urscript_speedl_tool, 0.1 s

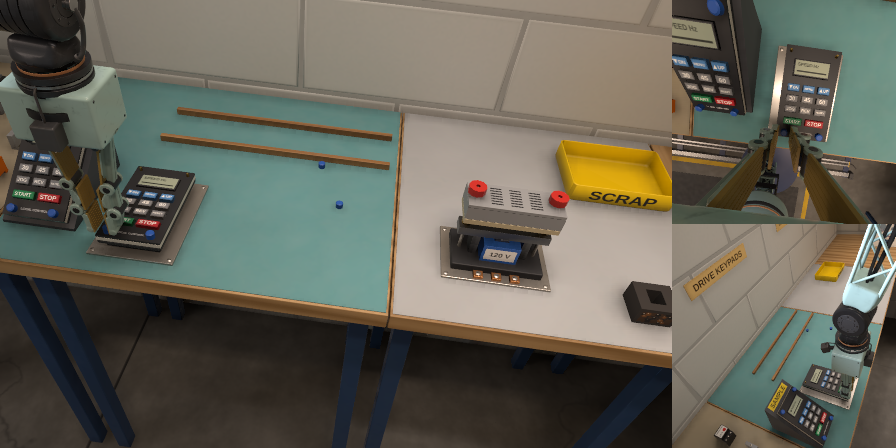R -324 596 602, 0 100 0, 99 0 -12, 21. Camera 669, 5 70 71, 100 -6 0

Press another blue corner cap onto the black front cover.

speedl(in_tool([0.073, 0.137, -0.044, 0.00, 0.00, 0.00]), a=5)
rq_move(218)
